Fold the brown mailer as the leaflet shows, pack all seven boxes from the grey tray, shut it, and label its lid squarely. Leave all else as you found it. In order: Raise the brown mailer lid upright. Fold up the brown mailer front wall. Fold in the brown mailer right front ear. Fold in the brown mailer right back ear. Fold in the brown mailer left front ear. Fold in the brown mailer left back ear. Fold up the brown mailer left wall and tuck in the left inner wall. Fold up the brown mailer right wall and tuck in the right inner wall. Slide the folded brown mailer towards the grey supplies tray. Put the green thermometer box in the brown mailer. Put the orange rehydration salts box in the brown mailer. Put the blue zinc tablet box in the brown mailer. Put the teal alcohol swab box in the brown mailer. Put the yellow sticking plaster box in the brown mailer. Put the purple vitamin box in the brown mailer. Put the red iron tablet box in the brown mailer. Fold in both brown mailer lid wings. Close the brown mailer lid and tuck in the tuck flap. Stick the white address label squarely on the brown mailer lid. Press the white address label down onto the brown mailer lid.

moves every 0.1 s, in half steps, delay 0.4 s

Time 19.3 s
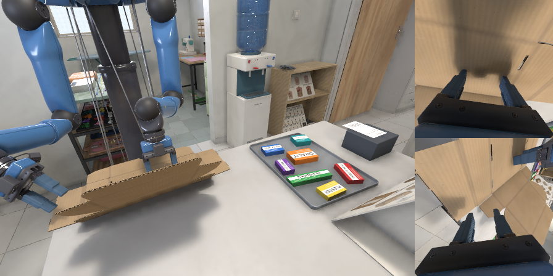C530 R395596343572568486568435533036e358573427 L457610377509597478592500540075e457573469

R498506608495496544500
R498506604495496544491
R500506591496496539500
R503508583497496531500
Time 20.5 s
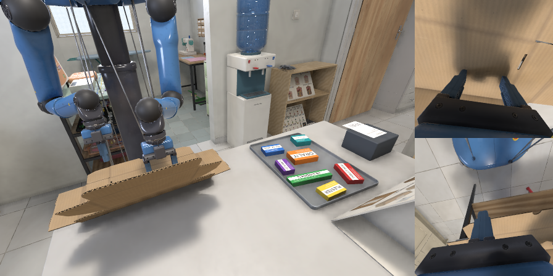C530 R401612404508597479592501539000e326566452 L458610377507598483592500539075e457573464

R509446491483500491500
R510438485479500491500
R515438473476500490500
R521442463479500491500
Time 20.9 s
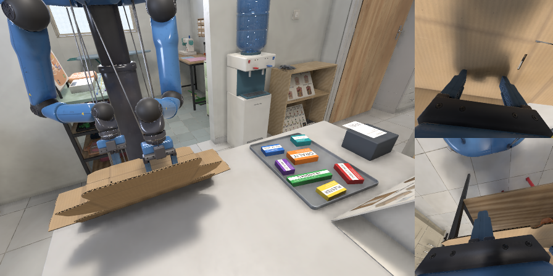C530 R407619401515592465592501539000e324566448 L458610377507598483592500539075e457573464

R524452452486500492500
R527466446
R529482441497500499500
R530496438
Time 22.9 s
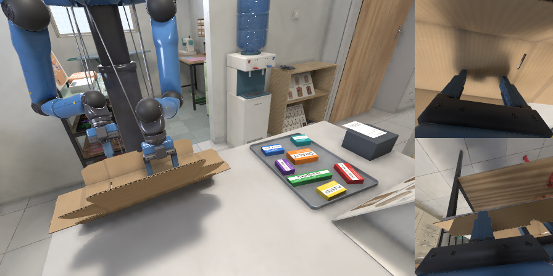C530 R408603391524585453592496540000e324565451 L458610377507598483592500540075e457572464

R472520495516498496500
hold
R501500497501500502500
hold
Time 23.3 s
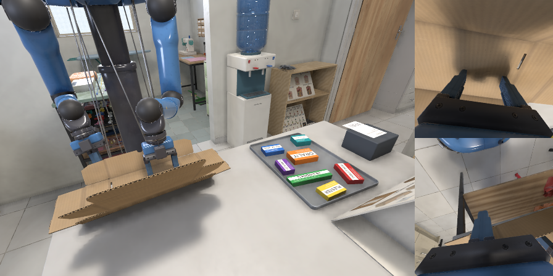C530 R395612390530593477590480538000e337563472 L458610377507598483592500540075e457572464

hold
hold
hold
hold
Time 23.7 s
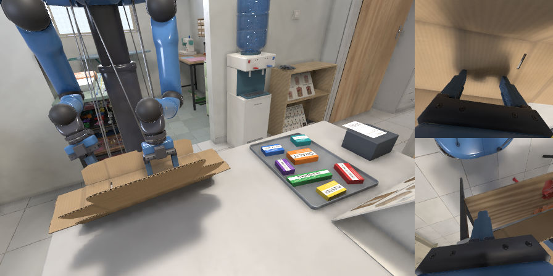C530 R394613390531593479590479538000e339564473 L458610377507598484592500540075e457572464

R503500496
hold
R503502498
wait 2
R499494487500496500500
R501488472500494500500
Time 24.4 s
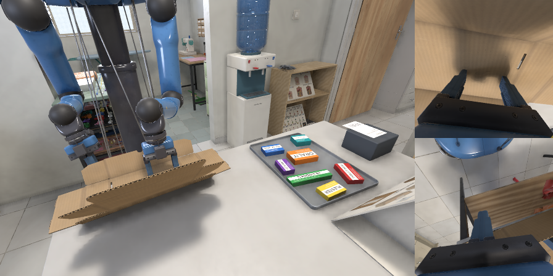C530 R394613390531593479590479538000e339564472 L458610377507598484592500540075e457572464

R503480460503496501500
R501476449504498503500
R504476445504498503500
R512476448504498503500
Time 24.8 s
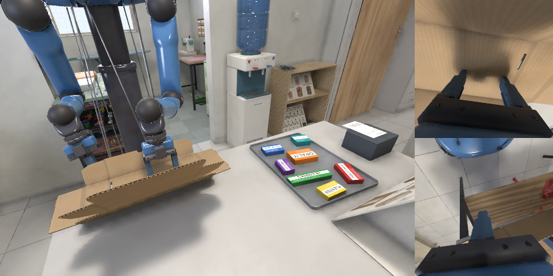C530 R394612388531593479589479540000e341564472 L458610377507598483592500540075e457572464

R523476451506498503500
R532476455507498505500
R545482466507498505500
R553486475508500502500
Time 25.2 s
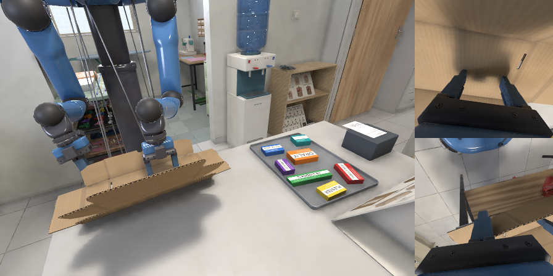C530 R395607377531594482589479541000e348569462 L458610377507598484592500540075e457572464

R557492484508500502500
R559496490506498503500
R561502503509498504500
R559506515509498504500
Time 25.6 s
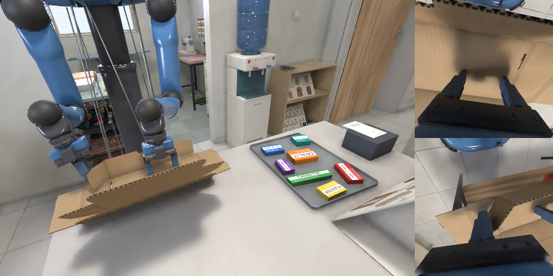C530 R404602369528595489589479541000e355573443 L458610377507598484592500540075e457572464

R552510528505498502500
R544512537
R532516546502500499500
R524516546
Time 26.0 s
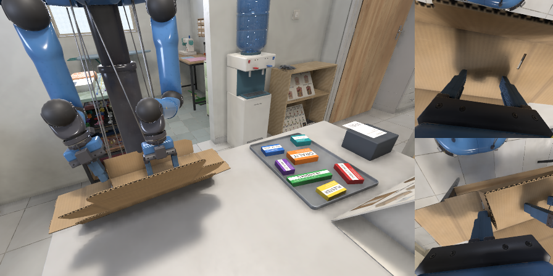C530 R415602369525597494589479541000e359574435 L458610377507598484592500540075e457572464

R512512530
R500502504
R480484468
R459472438501500497500
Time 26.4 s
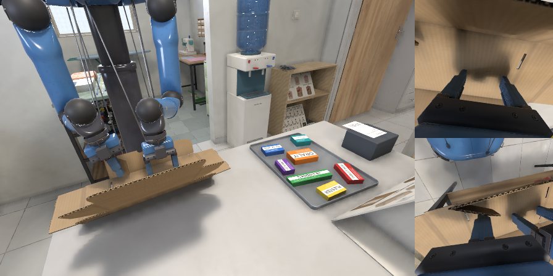C530 R423605379524597496589479541000e358574437 L458610377507598484592500540075e457572464

R446488427498502485500
R443510426497504474500
R450518422503504469500
R461514417513500465500
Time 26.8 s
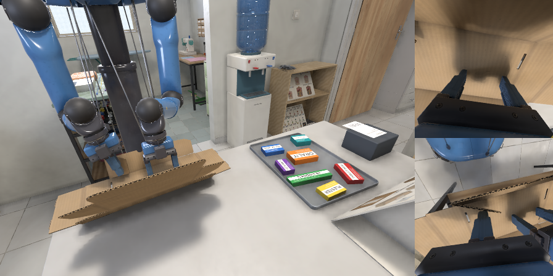C530 R419602373526597496589478541000e359574435 L458610377507598484592500540075e457572464

R468510410522496465500
R474508407524496466500
R485506408519496473500
R501504408514498481500
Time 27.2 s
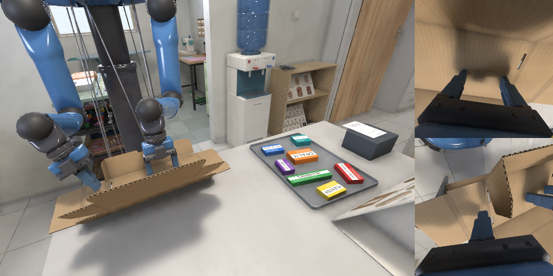C530 R409604359544590497583460539000e359574435 L458610377507598483592500540075e457572464

R524506407509500491500
R539508410503500498500
R547508428507494501500
R550508454513488499500
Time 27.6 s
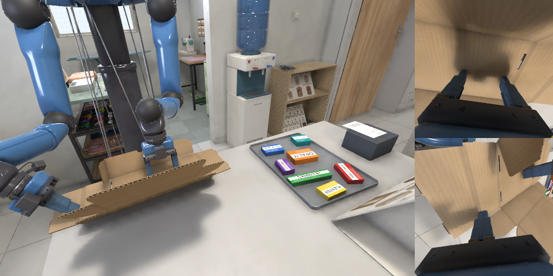C530 R404606337565574513568434532000e361569408 L458610377507598484592500540075e457572464

R552506491524480498500
R547502522529474498500
R517492539515484503500
R486484544498498508500
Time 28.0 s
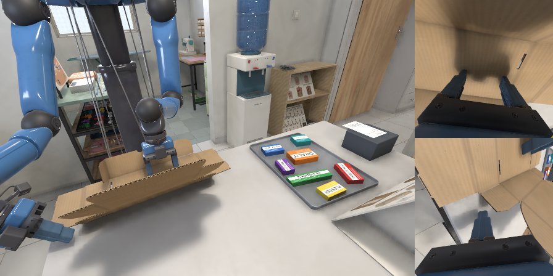C530 R413607321566571522565430530000e365559387 L458610377507598484592500540075e457572464

R473482550486504512500
R476484552482506517500
R486490553476508523500
R495492553469510526500
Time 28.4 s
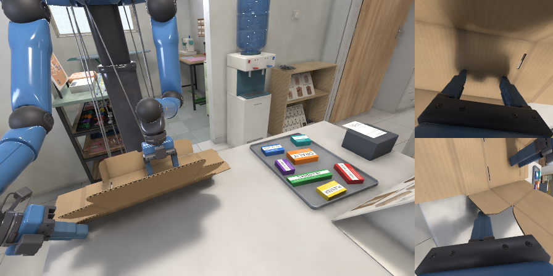C530 R417605328562569537563428530000e367557385 L458610377507598484592500540075e457572464

R507496553467512527500
R517500552468512529500
R525504550470512528500
R531504544471510523500
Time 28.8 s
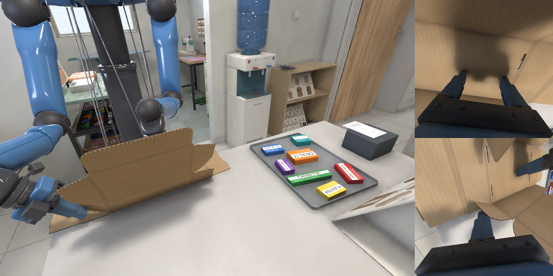C530 R413602339551584519575446538000e366568404 L458610377507598484592500540075e457572464

R540506539483506514500
R550506532
R558508518
R563510506
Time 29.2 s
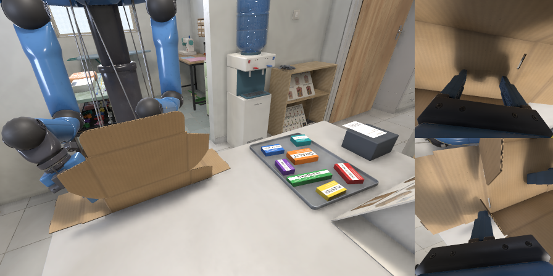C530 R418602350534594495587471541000e366572421 L458610377507598483592500540075e457572464

R562514493
R557518482
R533512486
R506500494
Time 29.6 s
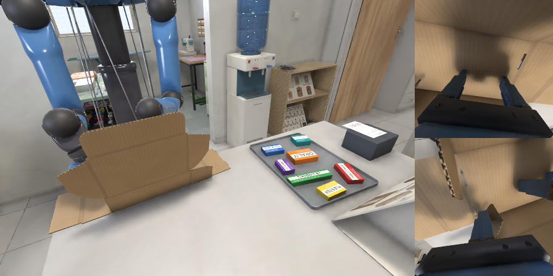C530 R429603355531595492588474540000e368572422 L458610377507598484592500540075e457572464

R470476496
R444458494
R457470497
hold
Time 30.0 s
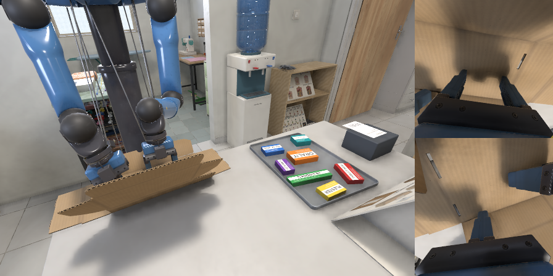C530 R437605352532595492588474540000e372571418 L458610377507598484592500540075e457572464

hold
hold
R502500499
R494500494
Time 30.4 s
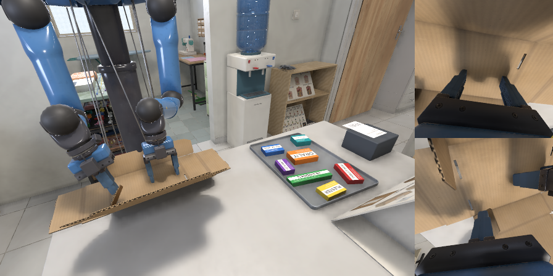C530 R428599352532594492587474541000e369571419 L458610377507598483592500540075e457572464

R465500469499502494500
R435494449495502491500 L505516504
R440464462482504496500 L505498504499500498500
R464436493470506503515 L508480507497498499485
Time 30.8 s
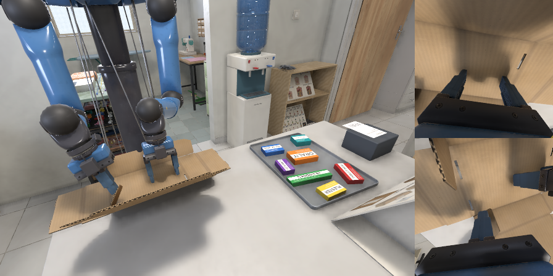C530 R428599352532594492588474541000e369571419 L458610377507598484592500540075e457572464

R497438524471506509500 L525468520493496504500
R522456543478504514539 L546470538492498507461
R541480553488502516500 L565484555492500511500
R552496556495500516540 L579494564493500516460
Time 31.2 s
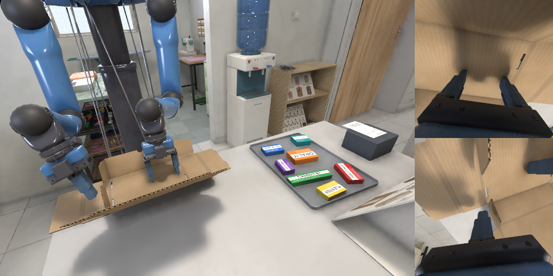C530 R416592345534592479588476541000e365572422 L459609378508598483591500541075e457573465

R554504557500498516533 L584500568493498516460
R553510555502498515530 L580500570494500515460
R543526545505500513500 L562500578495500512472
R529544532510500513500 L538498589497500506500
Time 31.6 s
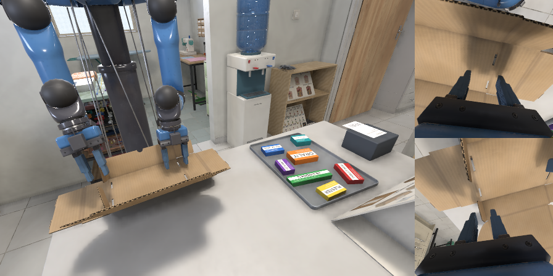C530 R422586354525592469590489541038e366573426 L470604387501597478591508542050e458573473

R514568517516500512500 L512500601499500503500
R503584505518500508500 L488502603500500500500
R500580500516500505500 L465512581496498497500
R500564500512500505500 L446524551494498497500
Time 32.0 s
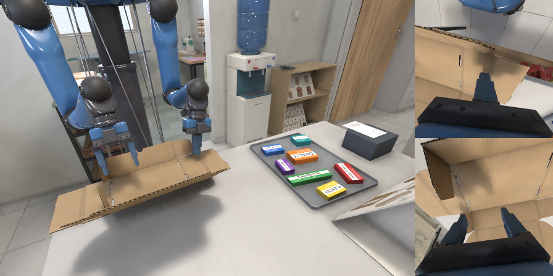C530 R433590364514595471591499542075e370572426 L485604404491596473589520541000e455573484

R500546500 L430538514492498493500
R500532500 L421544489489498492500
R500520500 L443532488491498496500
R500522500
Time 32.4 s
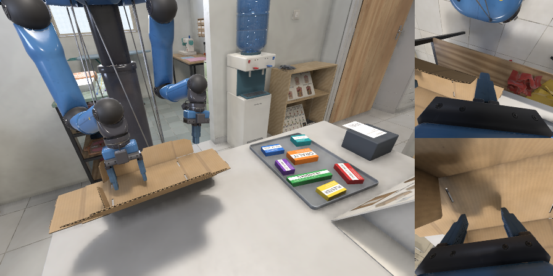C530 R434608366507598484591500541075e371572425 L479606424491595470589521541000e439568505

hold
hold
hold
L501500497
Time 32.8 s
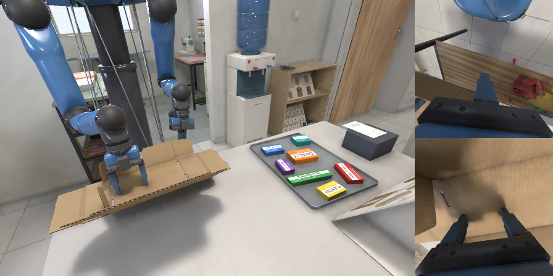C530 R434610366508598483591500541075e371572425 L468613423495593464589520541000e443563517

hold
L503498496
L510492490
L526482476
L538474465503500501500
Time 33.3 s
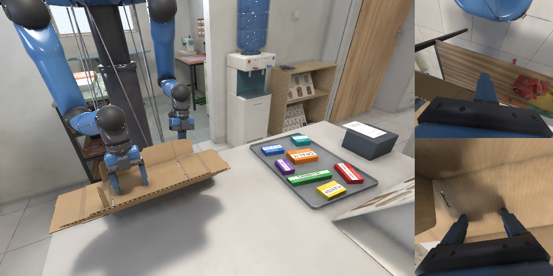C530 R434610366507598484591500541075e371572425 L468613422495593464589520541000e443563518

L539472460504502503500
L535474456506502503500
L525474450506500503500
L511476446506502503500
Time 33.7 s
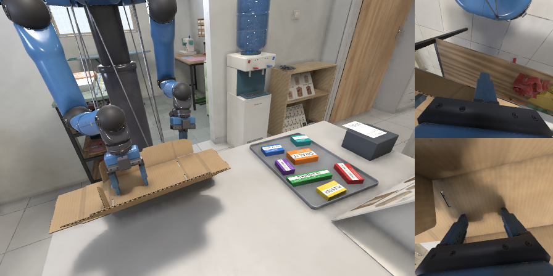C530 R434610366507598484591500541075e371572425 L471610419495593464589520541000e443566511

L497482445509502504500
L485486444509502504500
L474492446506502503500
L467496449506502503500
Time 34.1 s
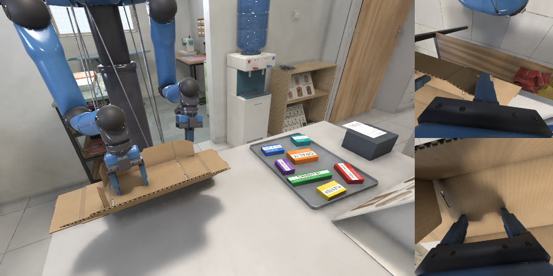C530 R434610366507598484591500541075e371572425 L477604411493594467589521541000e448571499

L458502457509502504500
L452508467509502504500
L445512480505500504500
L443514493502500503500
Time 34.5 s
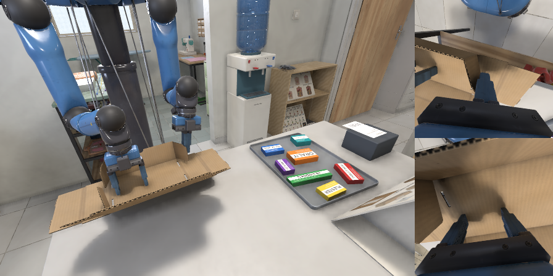C530 R434610366507598484591500541075e371572425 L473601398490596474589520541000e456573483

L445518508
L455518514
L477512508
L511498499
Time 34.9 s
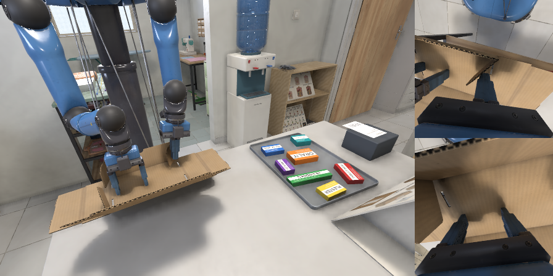C530 R434610366507598484591500541075e371572425 L463602393488597479589520541000e458574478

L553480493
L583474493495500503500
L595494493483498510500
L595514493476496518500
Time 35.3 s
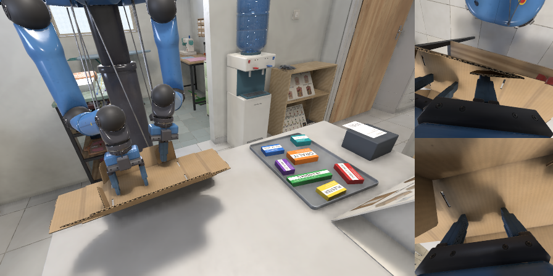C530 R434610366507598484591500541075e371572425 L454605395488597479589520541000e457573483

L594518484479498528500
L593516474485500536500
L592512465487502539500
L589508458489504538500
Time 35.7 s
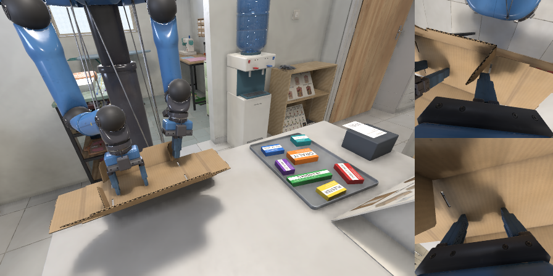C530 R434610366507598484591500541075e371572425 L469602394484595473588526540000e457574481

L580504446492504532500
L568506433496502521500
L555508417
L540508411502502503500
